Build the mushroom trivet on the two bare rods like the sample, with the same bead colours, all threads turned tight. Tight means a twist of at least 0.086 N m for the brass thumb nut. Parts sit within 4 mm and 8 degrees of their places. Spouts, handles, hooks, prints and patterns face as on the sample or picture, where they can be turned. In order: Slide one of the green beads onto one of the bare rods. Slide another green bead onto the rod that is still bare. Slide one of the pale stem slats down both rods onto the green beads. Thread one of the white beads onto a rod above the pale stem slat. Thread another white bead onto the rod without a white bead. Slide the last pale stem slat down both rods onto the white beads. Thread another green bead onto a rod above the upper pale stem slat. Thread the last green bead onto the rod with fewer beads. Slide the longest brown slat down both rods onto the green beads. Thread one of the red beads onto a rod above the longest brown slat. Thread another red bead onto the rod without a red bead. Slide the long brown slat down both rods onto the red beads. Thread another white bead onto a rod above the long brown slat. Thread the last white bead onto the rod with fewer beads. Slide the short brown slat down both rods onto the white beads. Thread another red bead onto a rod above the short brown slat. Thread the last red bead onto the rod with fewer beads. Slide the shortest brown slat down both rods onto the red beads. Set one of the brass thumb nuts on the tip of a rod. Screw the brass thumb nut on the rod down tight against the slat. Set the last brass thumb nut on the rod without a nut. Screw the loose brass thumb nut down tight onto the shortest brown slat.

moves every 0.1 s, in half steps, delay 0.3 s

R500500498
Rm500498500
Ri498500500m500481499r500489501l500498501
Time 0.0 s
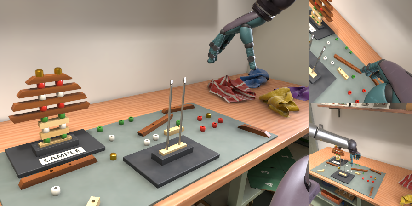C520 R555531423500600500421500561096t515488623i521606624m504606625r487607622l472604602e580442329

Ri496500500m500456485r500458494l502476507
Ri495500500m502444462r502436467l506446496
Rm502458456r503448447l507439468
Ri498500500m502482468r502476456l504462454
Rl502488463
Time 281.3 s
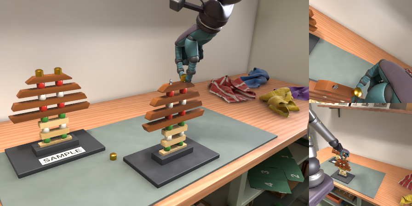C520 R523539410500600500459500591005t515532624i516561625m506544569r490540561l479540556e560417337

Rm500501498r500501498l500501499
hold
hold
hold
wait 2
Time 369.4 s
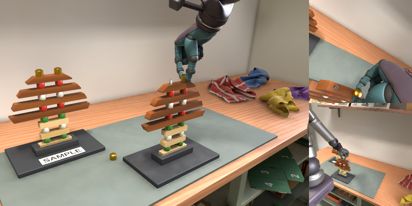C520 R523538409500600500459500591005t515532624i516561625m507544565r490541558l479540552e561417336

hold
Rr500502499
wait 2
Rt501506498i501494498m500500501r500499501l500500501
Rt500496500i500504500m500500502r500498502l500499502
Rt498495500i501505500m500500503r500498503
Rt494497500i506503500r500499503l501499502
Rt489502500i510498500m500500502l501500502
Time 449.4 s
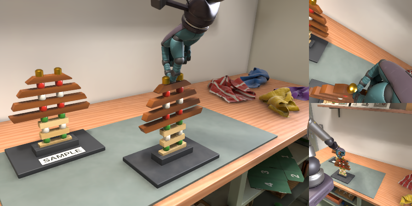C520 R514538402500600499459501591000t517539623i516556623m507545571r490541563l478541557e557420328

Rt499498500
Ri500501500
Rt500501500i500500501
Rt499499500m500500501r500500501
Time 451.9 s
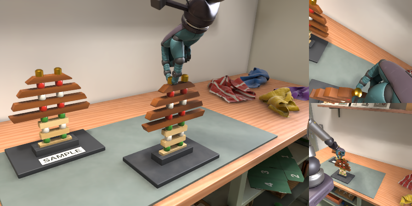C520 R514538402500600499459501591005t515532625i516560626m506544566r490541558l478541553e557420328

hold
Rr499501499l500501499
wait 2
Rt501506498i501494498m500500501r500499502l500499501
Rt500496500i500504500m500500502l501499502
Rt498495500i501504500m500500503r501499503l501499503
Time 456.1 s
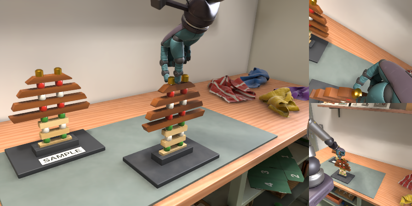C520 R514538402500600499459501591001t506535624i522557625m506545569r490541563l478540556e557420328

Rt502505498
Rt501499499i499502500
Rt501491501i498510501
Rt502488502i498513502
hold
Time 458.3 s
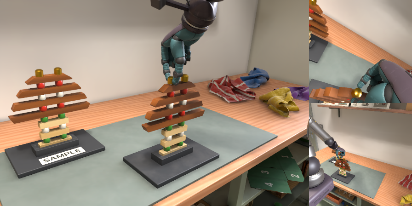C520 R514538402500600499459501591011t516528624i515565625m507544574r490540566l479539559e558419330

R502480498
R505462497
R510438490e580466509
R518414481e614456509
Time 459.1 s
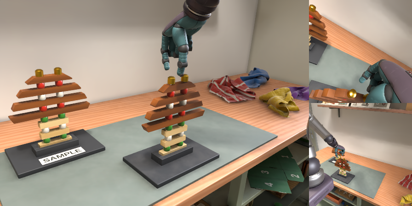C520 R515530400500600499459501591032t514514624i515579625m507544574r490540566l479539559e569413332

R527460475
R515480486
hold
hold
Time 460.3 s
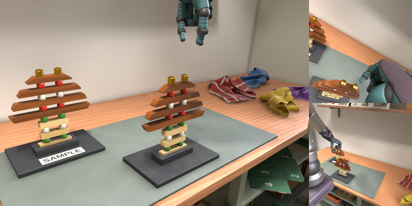C520 R522513392500600499459501591032t514514624i515579625m507544574r490540566l479539559e601408341

hold
hold
hold
hold
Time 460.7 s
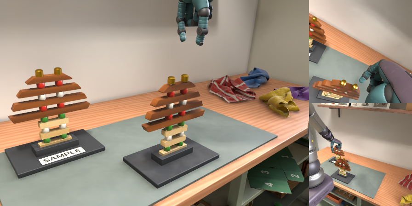C520 R522513392500600499459501591032t514514624i515579625m507544574r490540566l479539559e601408341

done
